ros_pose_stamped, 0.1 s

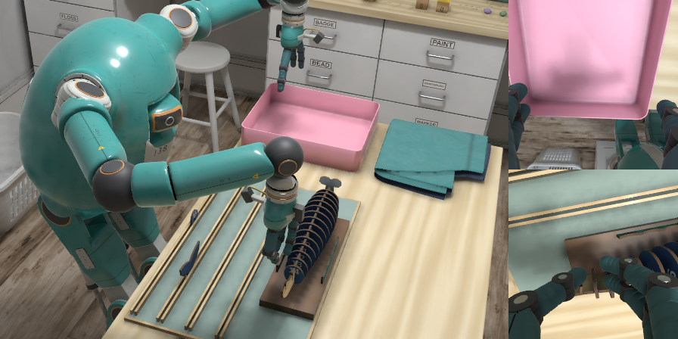R 549 -340 127, 0 6 -100, 12 99 6, 15, tips 0 -15 145, 12 15 146, -12 18 149. L 373 287 189, 0 0 -100, 0 -100 0, 126, tips 0 75 145, 12 -74 147, -12 -74 147. Base. Camera 830 -1384 1062, -25 78 -57, 94 33 4
right_pose: {position: {x: 0.5491, y: -0.3405, z: 0.1270}, orientation: {x: -0.059, y: -0.998, z: -0.028, w: 0.001}}
right_gripper: {position: 0.0146}
right_thumb: {thumb_x: 0.0000, thumb_y: -0.0154, thumb_z: 0.1451}
right_index: {index_x: 0.0115, index_y: 0.0146, index_z: 0.1463}
right_middle: {middle_x: -0.0115, middle_y: 0.0180, middle_z: 0.1489}
left_pose: {position: {x: 0.3731, y: 0.2872, z: 0.1890}, orientation: {x: -1.000, y: 0.001, z: -0.002, w: 0.001}}
left_gripper: {position: 0.1261}
left_thumb: {thumb_x: 0.0000, thumb_y: 0.0751, thumb_z: 0.1454}
left_index: {index_x: 0.0115, index_y: -0.0740, index_z: 0.1466}
left_middle: {middle_x: -0.0115, middle_y: -0.0740, middle_z: 0.1466}
base: {forward: 0.0000, left: 0.0000, turn_left: 0.000}

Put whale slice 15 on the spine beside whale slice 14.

right_pose: {position: {x: 0.5112, y: -0.3183, z: 0.1290}, orientation: {x: -0.168, y: -0.985, z: -0.025, w: 0.002}}
right_gripper: {position: 0.0136}
right_thumb: {thumb_x: 0.0000, thumb_y: -0.0149, thumb_z: 0.1451}
right_index: {index_x: 0.0115, index_y: 0.0151, index_z: 0.1463}
right_middle: {middle_x: -0.0115, middle_y: 0.0153, middle_z: 0.1472}
left_pose: {position: {x: 0.3727, y: 0.2875, z: 0.1890}, orientation: {x: -1.000, y: 0.001, z: -0.003, w: 0.001}}
base: {forward: -0.0001, left: 0.0001, turn_left: 0.000}
